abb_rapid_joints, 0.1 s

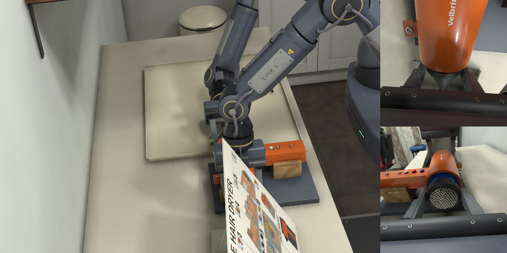R joints 12 67 8 87 61 59 32, 508 19 832, -1 98 -21, 100 1 0, 63. L joints -19 46 -26 94 -17 45 103, 506 236 836, 0 18 -98, -100 0 0, 63. Torso joints 485. Base. Camera 617 1322 1810, -1 -81 -58, -99 7 -9
T_ROB_R: MoveAbsJ [12.4,67.4,8.5,86.5,61.3,59.3,32.4], vmax, fine, tool0;
T_ROB_R: g_MoveTo 62.6;
T_ROB_L: MoveAbsJ [-19.5,46.2,-25.8,93.7,-17.4,45.1,103.3], vmax, fine, tool0;
T_ROB_L: g_MoveTo 62.8;
Set_torso [484.8];
Set_base [0.0,0.0,0.0];

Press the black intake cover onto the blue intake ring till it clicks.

T_ROB_R: MoveAbsJ [12.1,67.6,8.7,86.5,61.6,58.9,32.4], vmax, fine, tool0;
T_ROB_R: g_MoveTo 52.8;
T_ROB_L: g_MoveTo 52.3;
